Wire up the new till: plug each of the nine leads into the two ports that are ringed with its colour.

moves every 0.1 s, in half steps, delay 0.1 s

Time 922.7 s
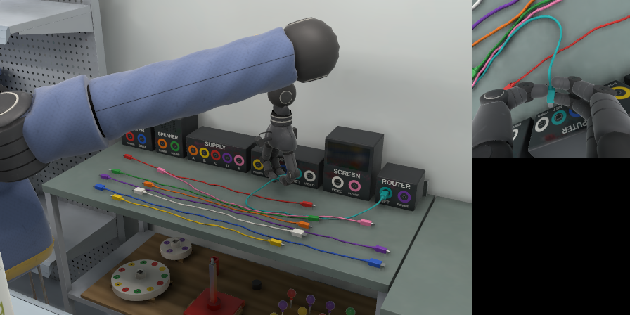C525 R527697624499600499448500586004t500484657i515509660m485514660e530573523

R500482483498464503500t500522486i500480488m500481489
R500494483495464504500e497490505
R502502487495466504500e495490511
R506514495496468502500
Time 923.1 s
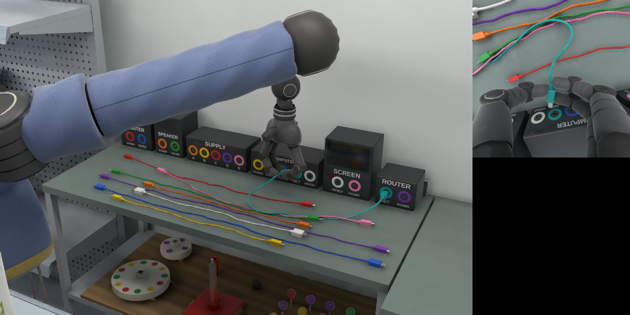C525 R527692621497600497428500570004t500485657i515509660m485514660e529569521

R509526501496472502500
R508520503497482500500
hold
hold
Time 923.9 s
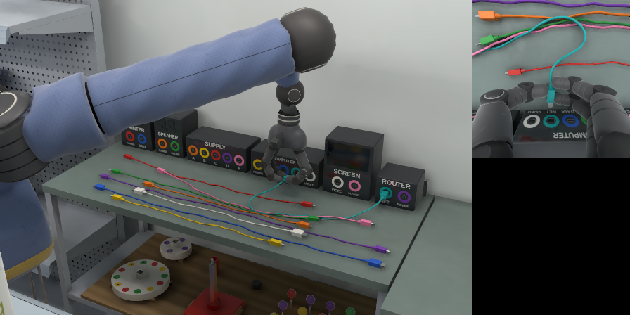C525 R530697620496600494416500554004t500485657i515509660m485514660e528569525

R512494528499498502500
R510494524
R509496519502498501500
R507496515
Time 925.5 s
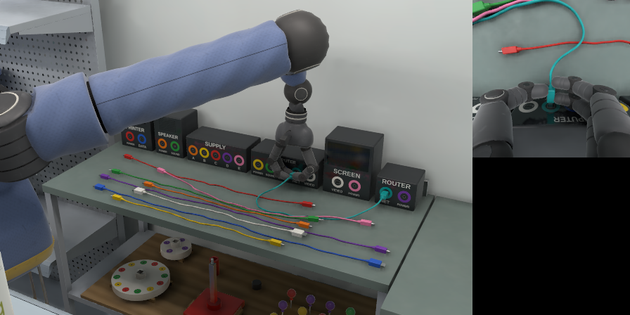C525 R535699630495600494415499553004t500485657i515509660m485514660e526572534

R503496502
R504496505
hold
hold
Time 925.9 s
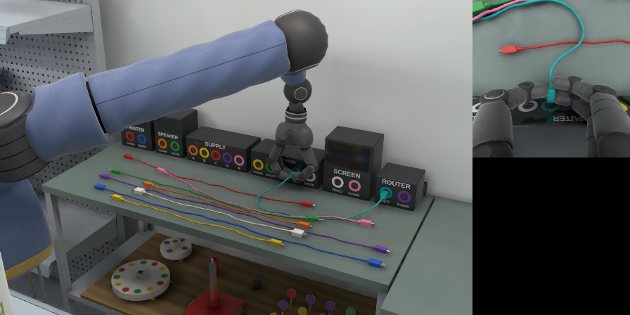C525 R535699630495600494415499553004t500485657i515509660m485514660e526572534

hold
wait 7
R503498509
R505498513503500500500e497500508
R507498517504500498500
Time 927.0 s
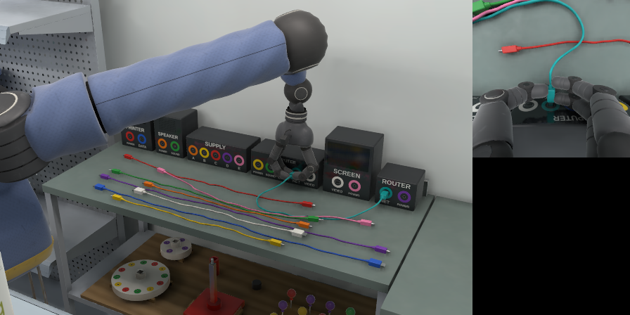C525 R535699630495600494415499553004t500485657i515509660m485514660e526572535

R509498518504500498500
R509500518
R509502518501502498500
R510502521502502497500
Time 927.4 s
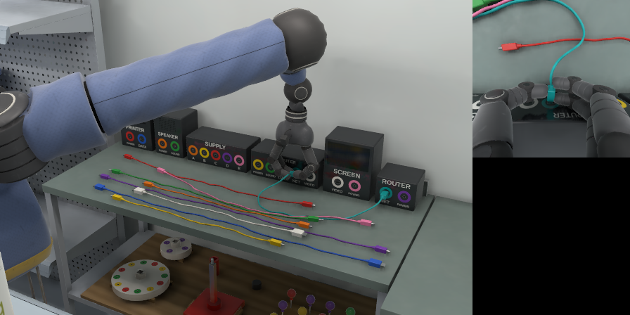C525 R535698631496600496415498553003t500485656i515508659m485514660e526571534

hold
hold
hold
hold
hold
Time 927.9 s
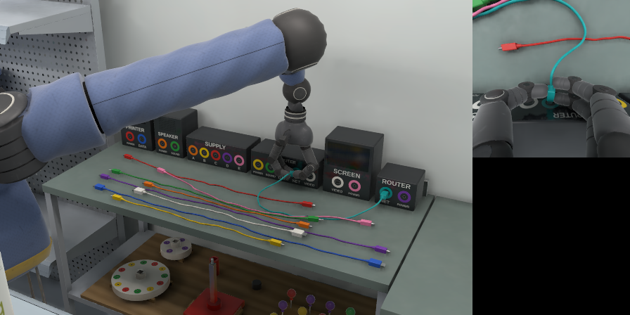C525 R535698631497600497415499553003t500485656i515509659m485514660e526571534

hold
hold
hold
R511504522
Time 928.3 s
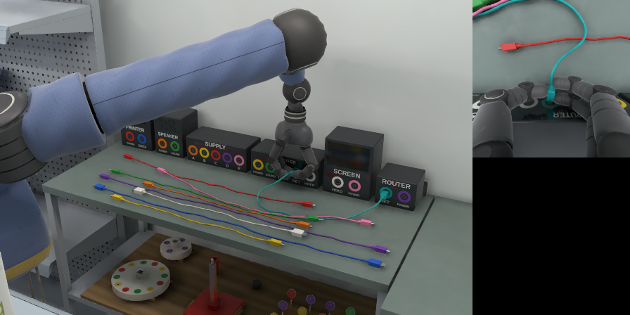C525 R535698631497600497415499553003t500485657i515509659m485514660e526571534

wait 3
R512504525
hold
R513504526
hold
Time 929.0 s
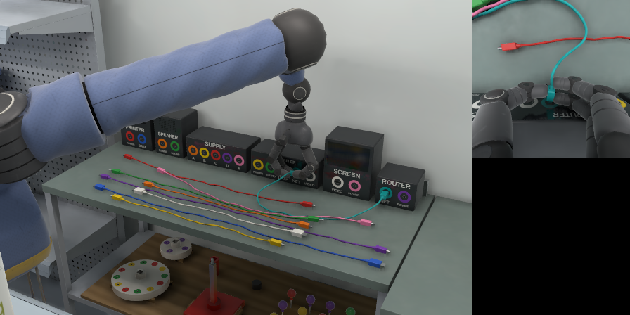C525 R535698631497600497415499553003t500485657i515509658m485514660e526572534

hold
R509504518499500502500
R506504509
R500504500496500502500
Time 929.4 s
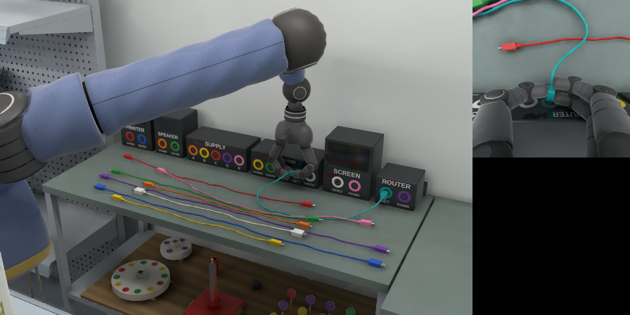C525 R535698631497600497415499553003t500485657i515509658m485514660e526571534

R495502494496502502500
R486502488496506502500
R479500481497514500500
R472498481501522498500t500520488i500481489
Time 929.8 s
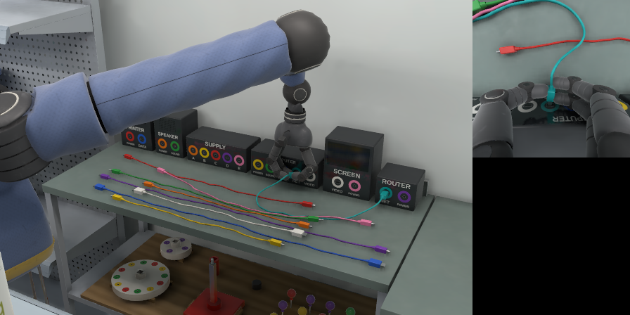C525 R534699630495600495416499555003t500485657i515508660m485514660e527572533

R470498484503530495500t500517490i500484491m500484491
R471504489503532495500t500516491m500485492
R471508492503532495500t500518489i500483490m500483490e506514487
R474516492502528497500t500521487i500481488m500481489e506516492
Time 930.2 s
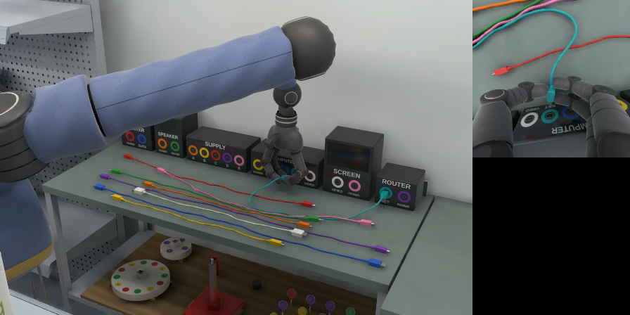C525 R528700627498600498430500572003t500485657i515509660m485514660e529574527

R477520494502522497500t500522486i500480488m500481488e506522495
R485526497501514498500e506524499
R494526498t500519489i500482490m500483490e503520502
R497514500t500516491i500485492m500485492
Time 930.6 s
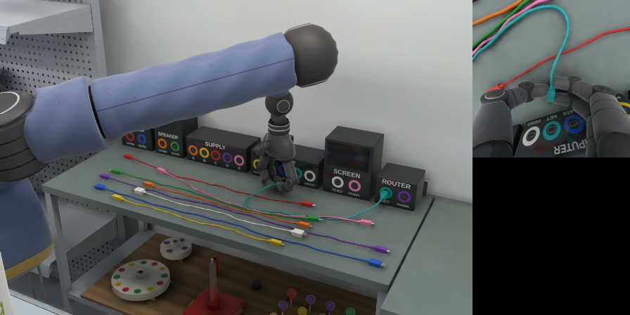C525 R525705626500600500441500581003t500485657i515509660m485514660e530577525

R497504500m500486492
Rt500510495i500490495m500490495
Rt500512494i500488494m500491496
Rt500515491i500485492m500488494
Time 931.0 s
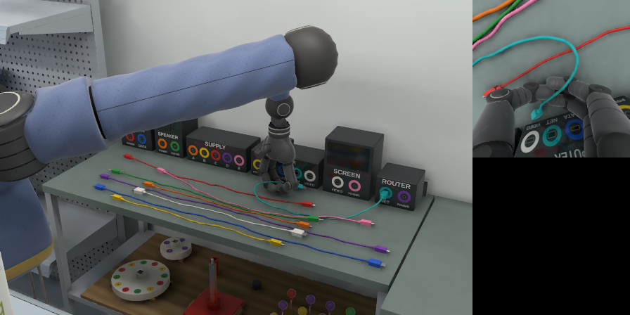C525 R525707626500600500441500581000t500494654i515501657m485504656e530578526

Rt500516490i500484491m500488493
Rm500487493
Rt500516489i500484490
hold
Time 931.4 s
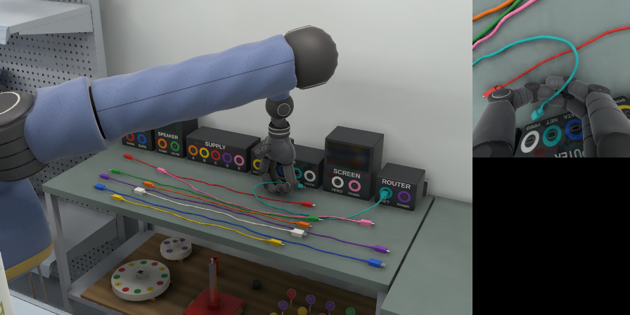C525 R525707626500600500441500581000t500495654i515501658m485502657e530578526

Rm500487492
Rt500514491i500487492m500490493
Rt500501498i500501498m500502499
Rt500485504i500517501m500516502
Rt500481504i500517501m500521503
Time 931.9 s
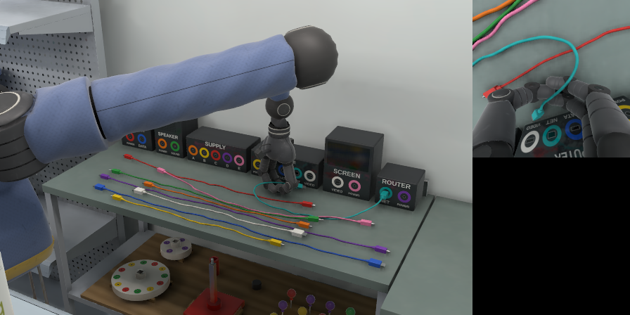C525 R525707626500600500441500581000t500494655i515502658m485503657e530578526

Rt500483504i500519503m500517503
R497498498t500492501i500511502
hold
hold
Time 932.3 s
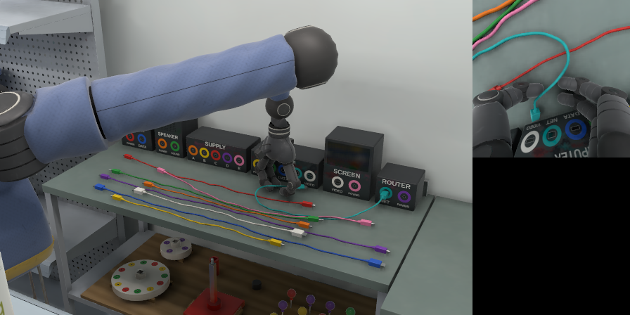C525 R525707626500600500441500581024t500476659i515522660m485523660e530578526

R497492500
R497482500
R497472500
R497466500
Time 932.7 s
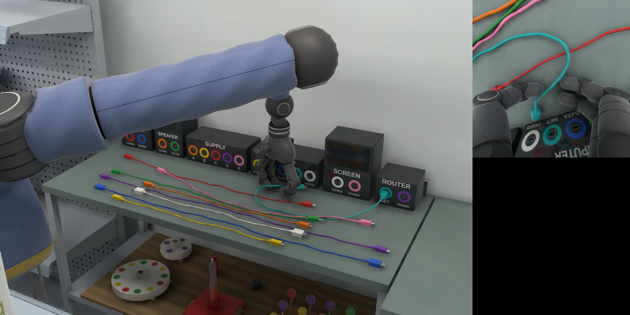C525 R525706626500600500441500581026t500475659i515524660m485524660e530577525

R497466500
R498472499
R498480499
hold
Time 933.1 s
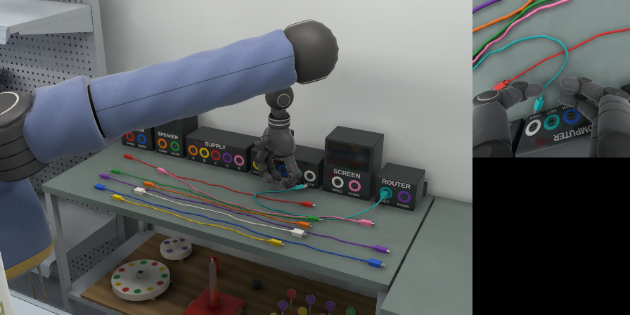C525 R525700626500600500441500581026t500475659i515524660m485524660e530574524

hold
hold
R503494507503486500500
R509490511505470503500
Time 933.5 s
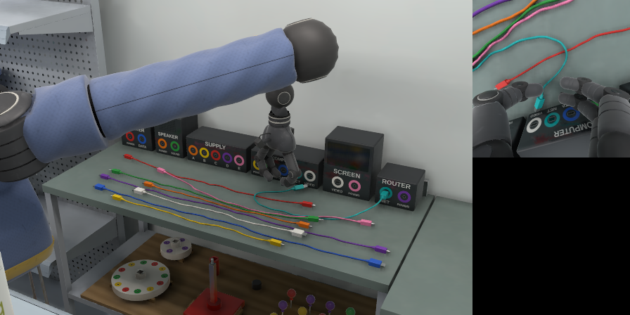C525 R525699626500600500441500581026t500475659i515524660m485524660e529574524

R512488514507464505500e499496502
R514488515507464505500e498492503
R513486516505464503500
R513486516504466505500
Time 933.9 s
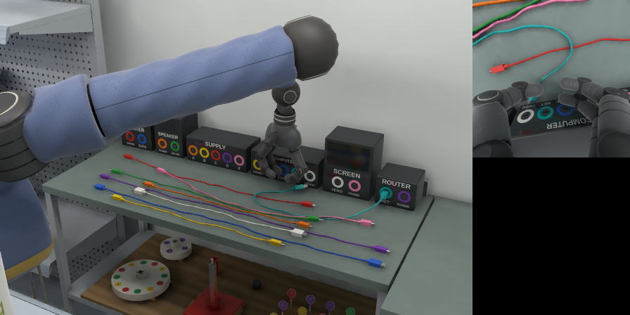C525 R528697629496600503424495564026t500475659i515524660m485524660e529572524

R511488515504466505500
R511490515504468505500
R506492509502478504500
R500494503502492501500
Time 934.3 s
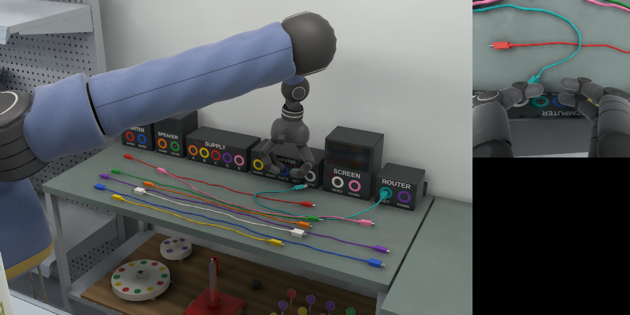C525 R531695632491600504410490543026t500475659i515524660m485524660e528571526

hold
hold
Rt500505507i500491504m500491504
R497498500
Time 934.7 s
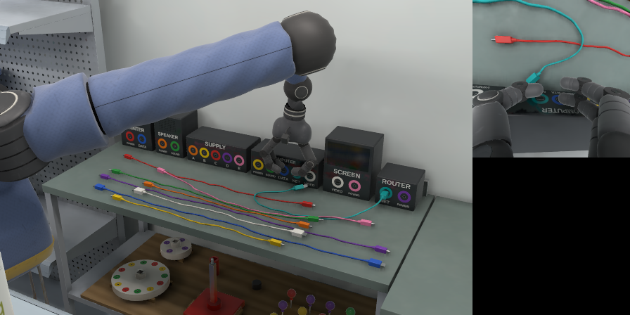C525 R532695632491599505409489540026t500475659i515524660m485524660e528571526

Rt500504506i500494505m500494505
Rt500501503i500501506m500501506
Ri500504506m500504506
Rt500499501i500506506m500506506
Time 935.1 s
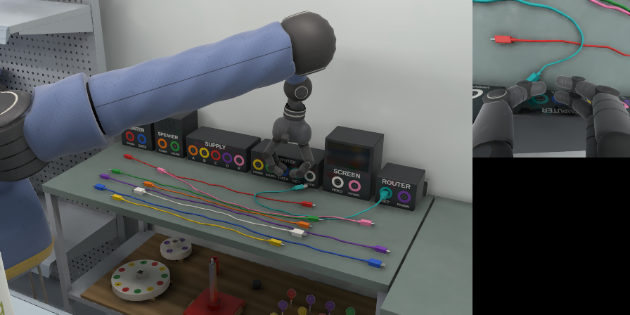C525 R532695633491599505409489540015t500479667i515517667m485517667e528571526

Rt500499502i500507506m500507506
Ri500507505m500507505
Rt500497503i500507505m500507505
Rt500492506
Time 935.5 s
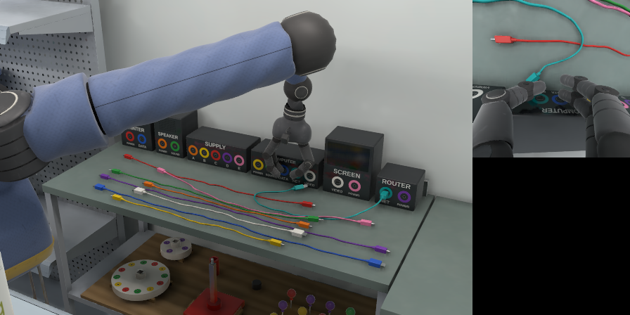C525 R532695632491599505409489540025t500478669i515526675m485526675e528571526

Rt500491507i500503502
hold
R498498499
R504508498t500499500
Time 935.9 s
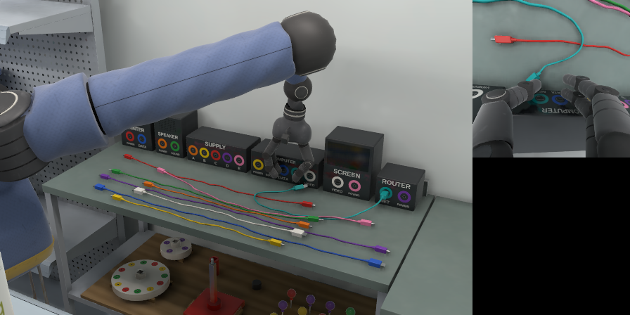C525 R532695632491599505409489540039t500469676i515531678m485530678e528571526

R510516500
R508518499
R503512500
R498506499
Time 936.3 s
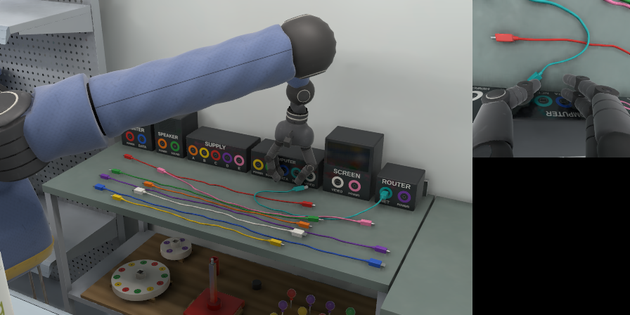C525 R533698632490599504409489540040t500468676i515531678m485530678e529573526

R497502498
R497502493t500498501
R500502490
R501502488t500497502
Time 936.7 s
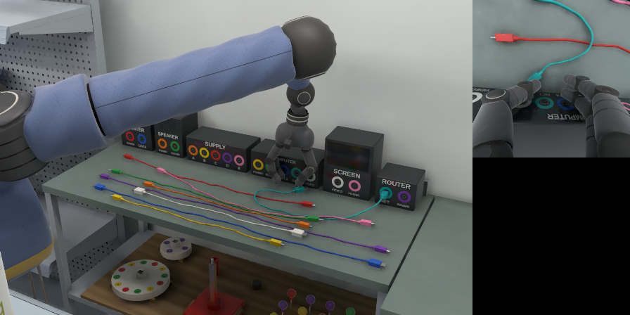C525 R534699632491599505409490540039t500469676i515531678m485530678e529573526

R501504491499500502500t500495502
R500506493t500494502
R499510494t500493502
R498512496t500492501
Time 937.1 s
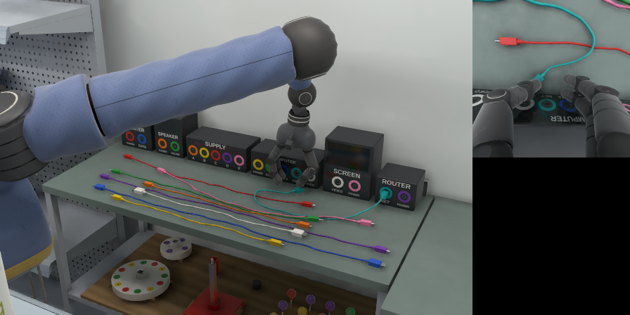C525 R534699630491599504409490540038t500469677i515531678m485530678e529573525

R497514498t500491501
R497516498t500490501
R495514497t500489502
R484514491t500489503e502508497
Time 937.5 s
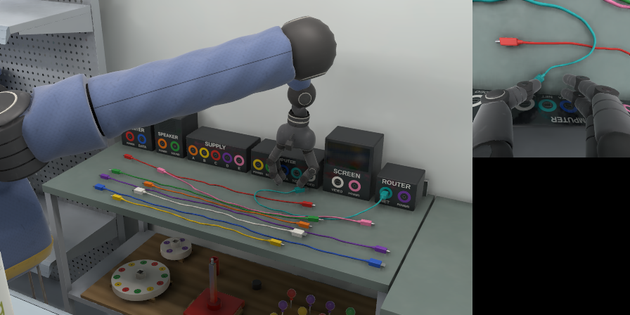C525 R535699630491600504409491540039t500469675i515531678m485530678e529573525

R472512488t500489504
R464514485t500492505
R461516483t500498504
R460518484t500506503
